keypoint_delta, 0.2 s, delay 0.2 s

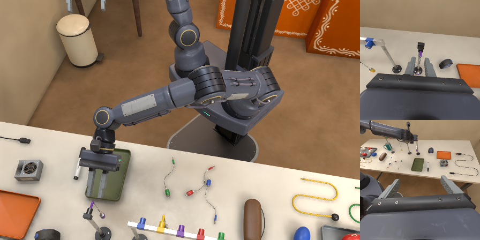R -342 688 967, 7 50 -86, -100 1 -7, 110. L -251 865 330, -15 50 -85, -98 0 18, 24. Camera 1090, 0 83 56, 100 0 0

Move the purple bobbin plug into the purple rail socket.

R500500500500500500500500500 L496505479
